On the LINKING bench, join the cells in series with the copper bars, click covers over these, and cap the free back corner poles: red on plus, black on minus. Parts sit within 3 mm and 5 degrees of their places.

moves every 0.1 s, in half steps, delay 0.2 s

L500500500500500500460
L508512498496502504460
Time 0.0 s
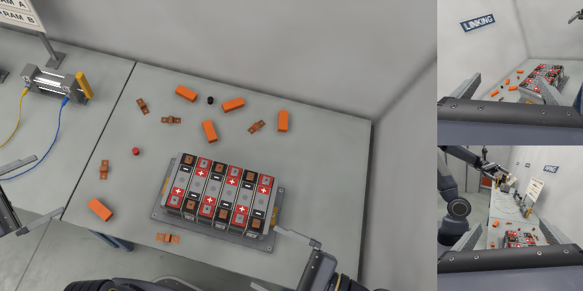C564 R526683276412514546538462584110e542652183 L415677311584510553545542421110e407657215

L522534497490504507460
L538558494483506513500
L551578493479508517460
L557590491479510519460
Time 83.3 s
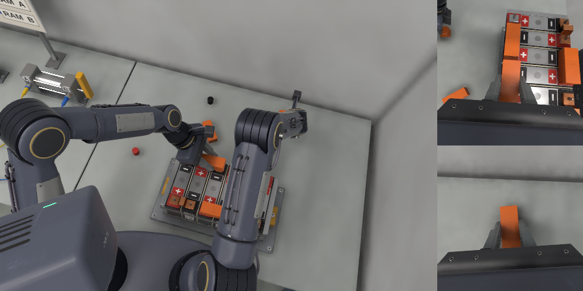C564 R567776408506585552599500487031e525669338 L502735348554583485473500404031e421637319

hold
hold
L499510497501500507500
L499520497504500512500
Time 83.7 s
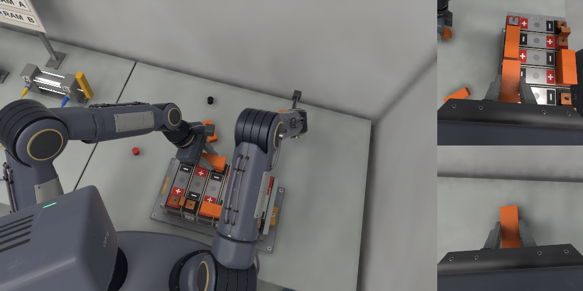C564 R567776408506585552599500487031e525669338 L502735348554583485473500404031e421637319

L499526497
L498526499
L497530497
L495532496498500504510
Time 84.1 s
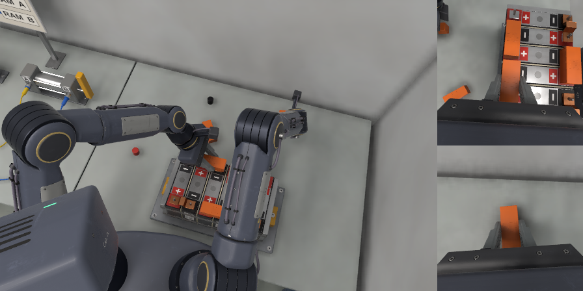C564 R567776407506585552599500487031e525669338 L502737348550585487473501404031e425637319

L495532496496500505508
hold
hold
hold
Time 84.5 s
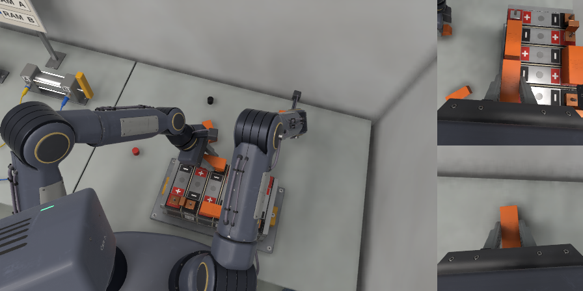C564 R567776407506585552599500487031e525670339 L502738348551585488473502404033e425638320

L500496496500500500500
L498494495
hold
L496494498
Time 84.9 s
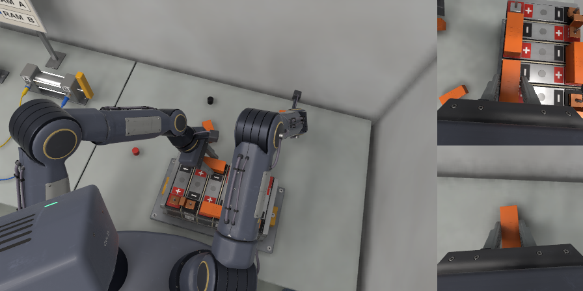C564 R567776408506585552599500487031e525669338 L502742348549586486473500404039e426639320

L498496499500500500461
hold
hold
hold
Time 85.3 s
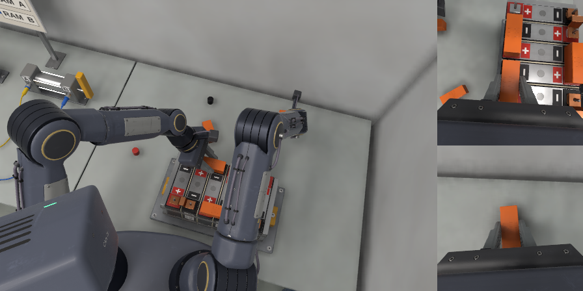C564 R567776408506585552599500487031e525669338 L502741348549586486473500404032e426639320

hold
L499508497
L500516496
L500520496
L502522496
hold
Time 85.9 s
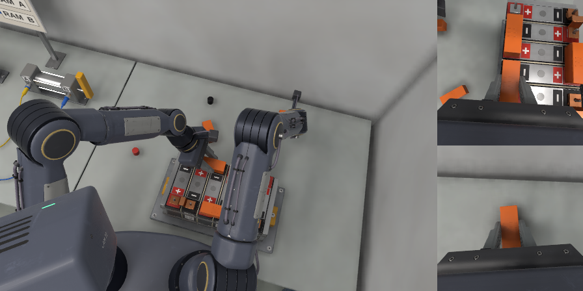C564 R567776407506585552599500487031e525669338 L502741348550586486473500404031e426639321

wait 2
L500512496
L500504496500500500500
L498498495
L498494495
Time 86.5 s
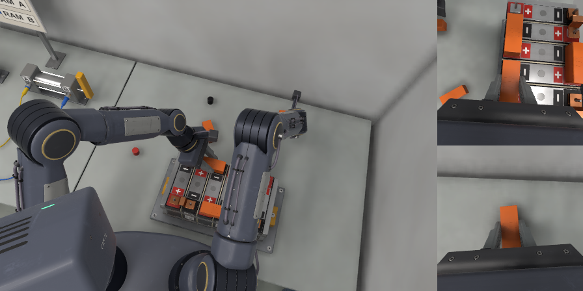C564 R567776408506585552599500487031e525670338 L502741348550586486473500404031e426639321

hold
hold
L497494497500500500512
hold
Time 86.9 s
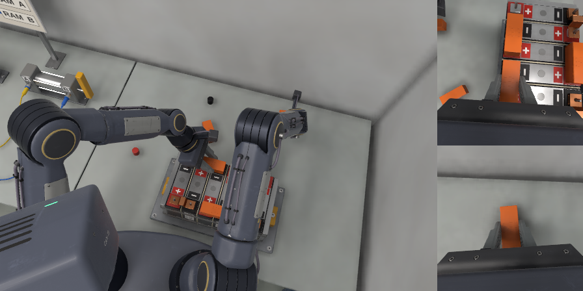C564 R567776408506585552599500487031e525669338 L502741348550586486473500404031e426639320

hold
hold
R498488499500498500500 L498486499500500500509
R497466497500494500500 L499464497
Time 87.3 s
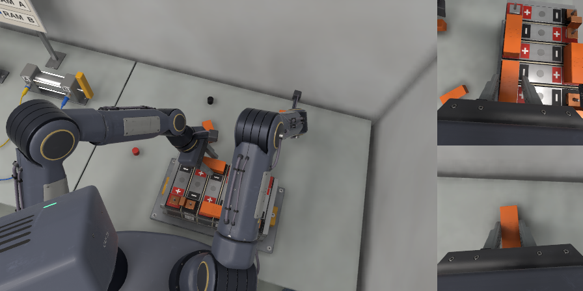C564 R567776407506585552599500487031e525669338 L502741347550586486473500404043e426639320

R494440489500488500500 L498450504503506503500
R489420480500480500500 L496450514504514512500
R483408469500472500500 L496458531507520520500
R477410456500468500500 L495474548508524523500
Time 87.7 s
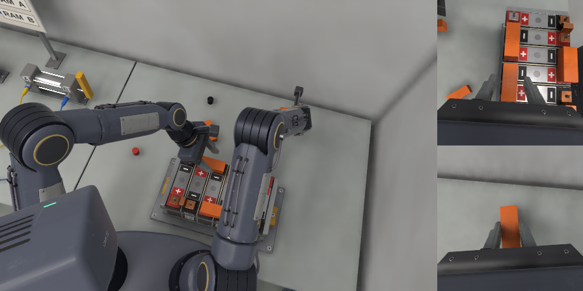C564 R566764406502585552600500496031e524661334 L502732349545588485468500405052e425636316

R472416443500468500500 L494488562510526524500
R467422432500466500500 L494502567512526522500
R465430423500466500500e500440433 L494514567515526521500
R462440415499466502500 L495520565515528521500
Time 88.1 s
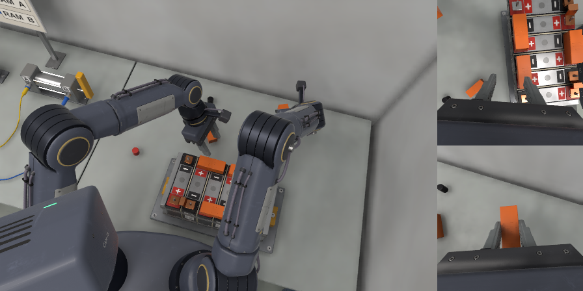C564 R561746394490585552598500520031e525646320 L501729362527595485451500413052e435641319

R460448410497466501500 L495528565515528521500
R459454405498466499500 L495534563516526520500
R456460402500466500500 L495540559518526518500
R456468402499466502500 L495542554519526517500
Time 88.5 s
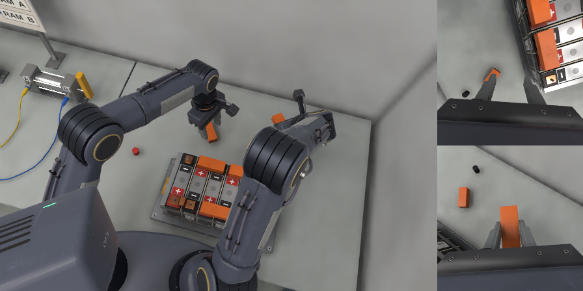C564 R553735376478585547590500543031e526635302 L500735376509599492434499425052e445651326

R455472399498466499500 L496550550521528517500
R455478399498466499500 L496554546521526517500
R456482397500466500500 L497556538522526516500
R457486395499468502500 L497558533522526514500
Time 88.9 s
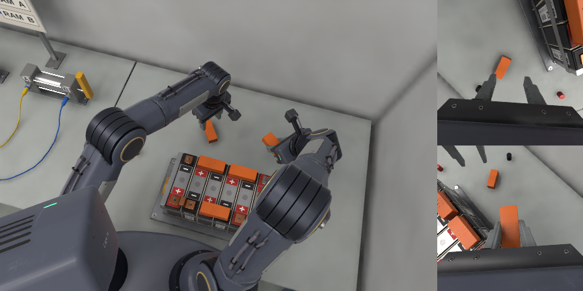C564 R544729355467585541577499564031e530628281 L500745387495600505421499439052e453660329

R456490393497466501500 L497562527523528512500
R457494395498466499500 L498564521524528510500
R457500395498466499500e555546373 L496558516524524510500
R458506394498468499500 L497544507520522508500
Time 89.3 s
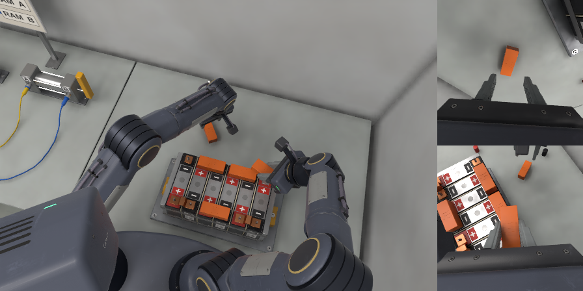C564 R536727333458585531559500581031e542632253 L500759394489597523410500457052e460666328

R461514401500468500500 L498524504516516504500
R464520414500466500500
R470524436498470499500 L498502499502502501500
R483522463498478499500 L498500499
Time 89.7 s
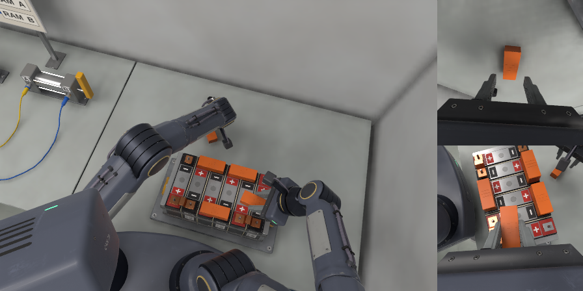C564 R528730312451585520538499593031e547641233 L500766395488593535406500467052e464668325

R491516479498486499500
hold
R497500497
hold
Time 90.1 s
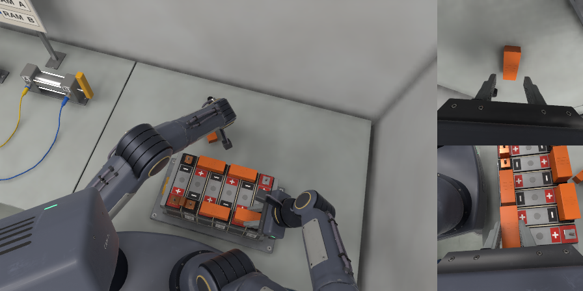C564 R525734307450585514527500596031e547641234 L500766395488593535405500468052e464668325

hold
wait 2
R499500497e507504499
hold
hold
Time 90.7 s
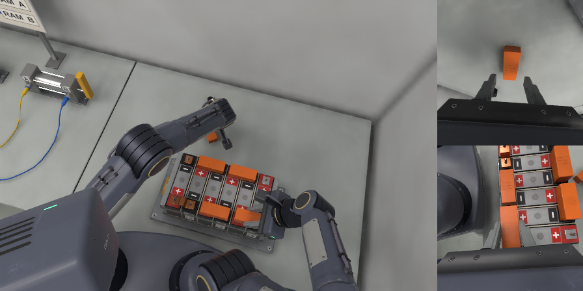C564 R526734307450585514528500596031e548641234 L500766395488593535405500468052e464668325

hold
R496508498 L498518499
R498518499 L499536497
R497524501 L499544497
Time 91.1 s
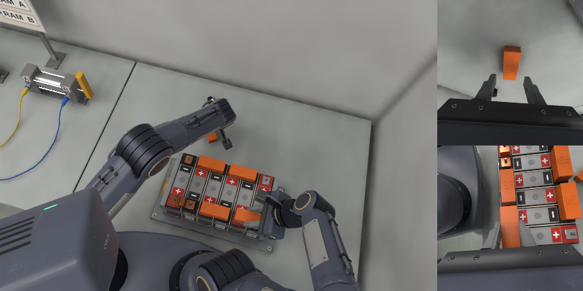C564 R525735307450585514528500596031e548641234 L500767395488593535405500468052e464669326

R498526499 L498538499
R496528498 L496528498
R494526498 L497518497501500498460
R494518500501500498500 L499508497501500498460
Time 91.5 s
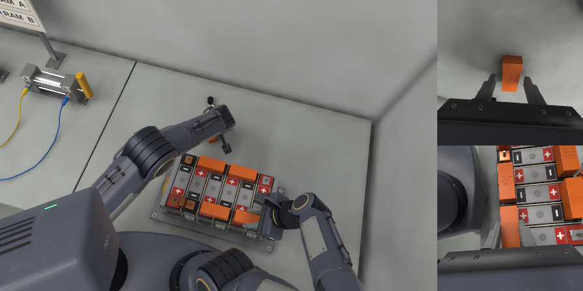C564 R525741307449585514528500596031e548638241 L500776395488593535405500468052e466674327

R496518500 L498504499500500500460
hold
L500500500500500500460
L500498500500500500468
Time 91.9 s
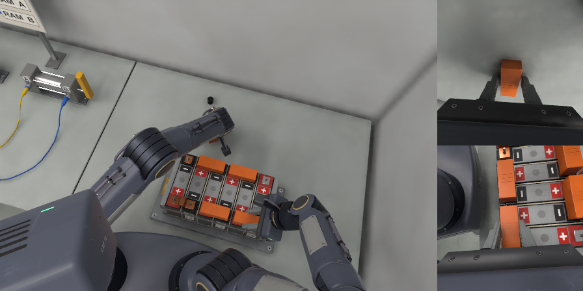C564 R525742307449585514527500596032e548637244 L500777395488593535405500468032e467675327

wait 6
L499500502
L498500504
hold
hold
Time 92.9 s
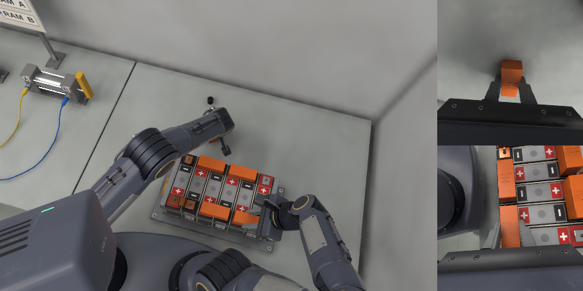C564 R525742307449585514527500596031e548637244 L500777395488593535405500468031e467675327

hold
R496508498
R498502499501500498500
R498500499
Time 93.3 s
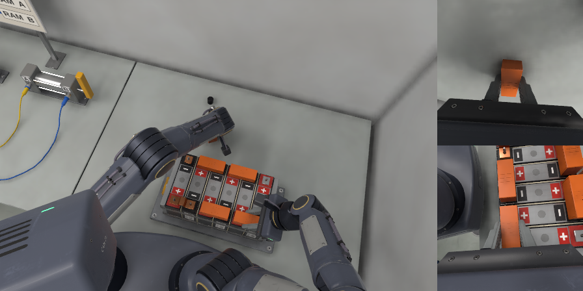C564 R525742307449585514528500596031e548637243 L500777396488593535405500468031e467675327

R498496499
hold
hold
R498496499500500500512
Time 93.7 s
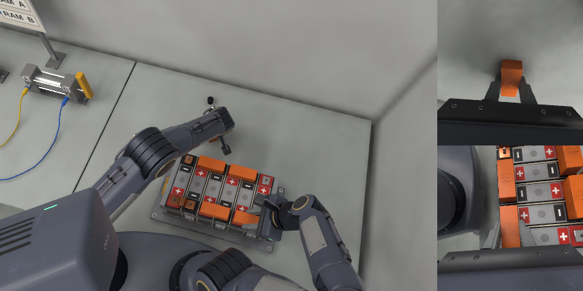C564 R525742307449585514527500596031e548638243 L500777396488593535405500468031e467675327

hold
hold
hold
hold
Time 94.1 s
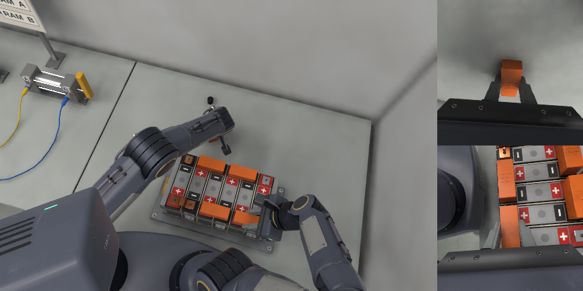C564 R525742307449585514527500596031e548637243 L500777396488593535405500468031e467675327

hold
R497496497500500500507 L499496497
R497476497 L499476497500498500500
R501454498500500500495 L498452495500494500500
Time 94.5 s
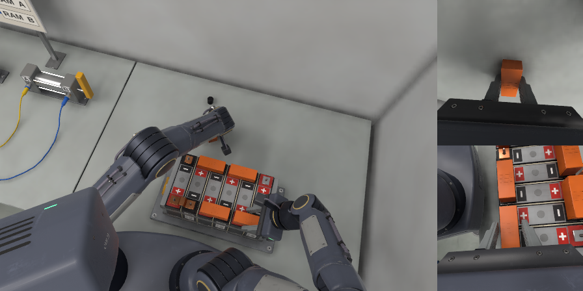C564 R525741307449585514527500596050e548638242 L500777396488593535405500468031e467675327

R518444503501506498500 L494426489500486500500
R539444510501512498500 L492410484500480500500
R558448516499516497500e497510477 L490400476500474500500
R572456519499518497500 L488400467500472500500
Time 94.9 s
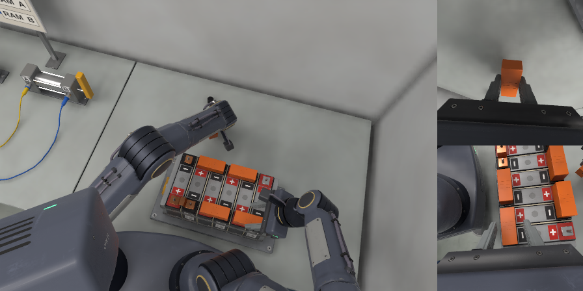C564 R530730308450585517532500595046e546641232 L499762394485593534409500459031e464666323

R580460522501518498500 L485400453500472500500
R582466521501518498500 L481406440500474500500
R582472521499518497500e502484536 L478418428499474502500
R580480522499518497500e504484543 L476428416499472502500
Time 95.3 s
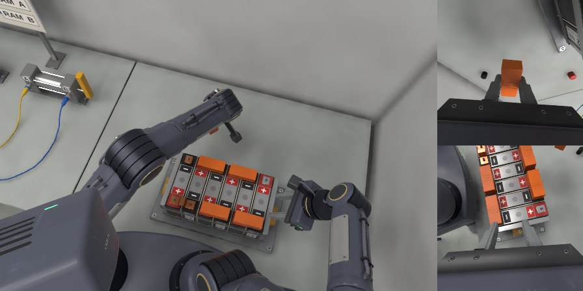C564 R547722313454586523544500590045e545640234 L496742385479593531419501442031e461654314

R567494517499516497500e502486542 L476440408500472500500
R546506510499514497500 L472452402498472499500
R522506505501510498500 L469464396497472501500
L470476394499474502500
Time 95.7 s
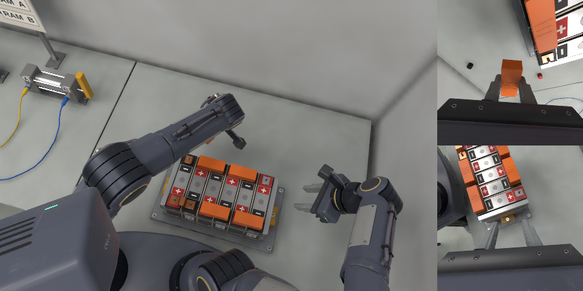C564 R562720317458587527554500584045e546637242 L492728366473593525432501426031e456643300

L471486388499472502500
L472498391500472500500
L470510390500472500500
L471518393500472500500
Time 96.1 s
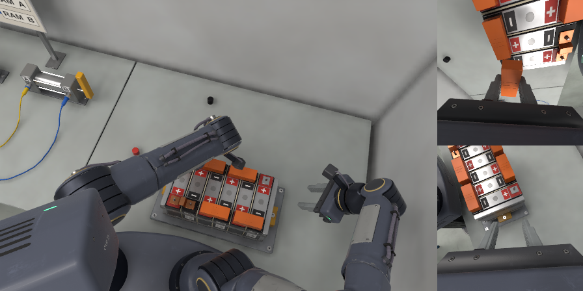C564 R562721317459586528556500583045e546637242 L486725343469593519448500414031e450636286

L476528408497472501500
L479536424497474501500
L486536451498480499500
L491528475500486500500
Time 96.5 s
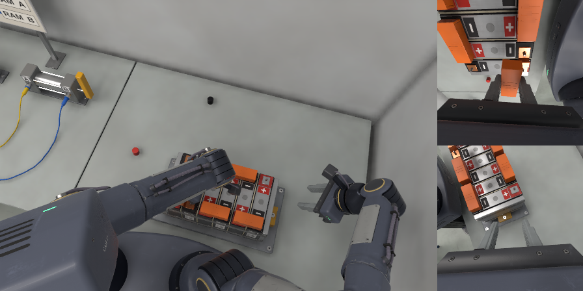C564 R562721317459586528556500583045e546637242 L481731323465593512467500406031e448634277

L496516490500492500500
hold
hold
hold
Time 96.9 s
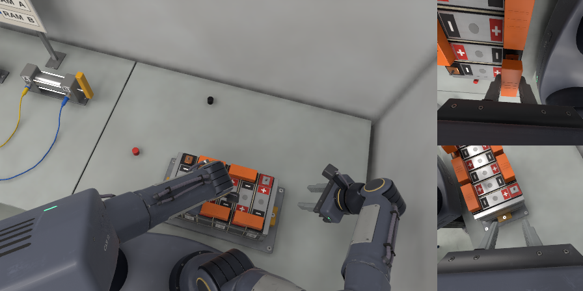C564 R562721317459587528556499583045e546637242 L480735320464593510473500404031e450635276

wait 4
L496508498
L496518498
L496526498
L498530499
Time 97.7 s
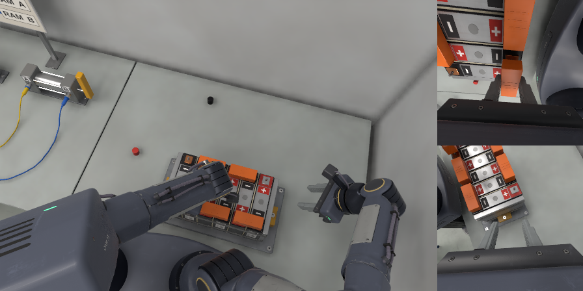C564 R562721317459587528556499583045e546637242 L480737320464593510473500404031e451636276

L498530499
L498528499
L496520498
L496520498499500497500
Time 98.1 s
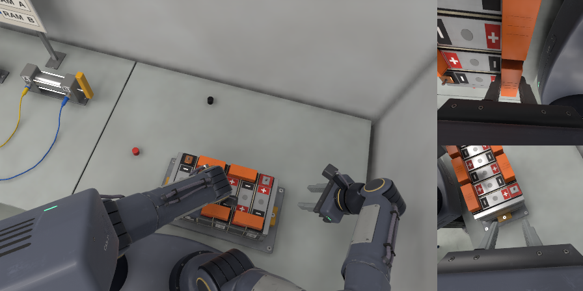C564 R562721317459586529556499583045e546636242 L480742320464593510473500404031e454637276

L496522498
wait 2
L496514498
L496506498
L496500498500500500500
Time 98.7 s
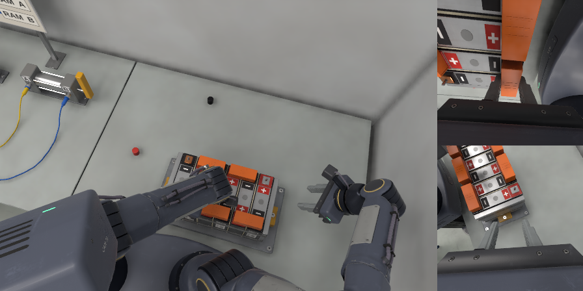C564 R562721317459586528556499583045e546637242 L480742320464593510473500404031e454637276

L496498498
L496496498
hold
hold
L498496499500500500512
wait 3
